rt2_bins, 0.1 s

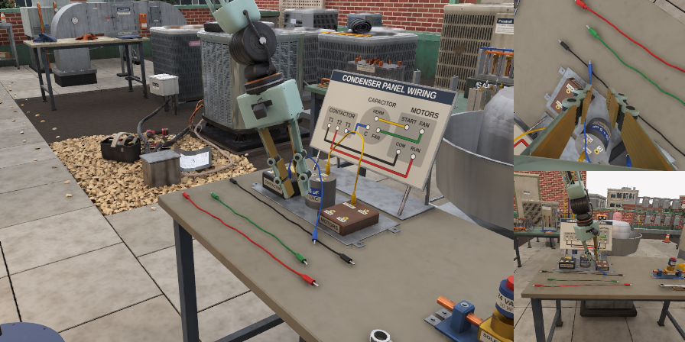R 734 -578 111, 17 -26 -95, -45 84 -31, 32. Base. Camera 106 -1343 535, 52 77 -36, 83 -56 -1

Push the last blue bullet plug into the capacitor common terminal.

0 127 118 126 125 141 133 209 128 128 128
